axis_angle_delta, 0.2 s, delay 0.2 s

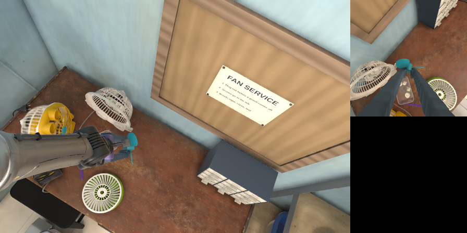R 803 -103 897, 32 -1 -95, -79 -56 -26, 19. Camera 586 -291 1886, 43 6 -90, 48 -86 16

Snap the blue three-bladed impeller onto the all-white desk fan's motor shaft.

position: -1.1 4.9 -0.1; rotation: -0.42 -0.16 0.89 19.6; gripper: 0.0
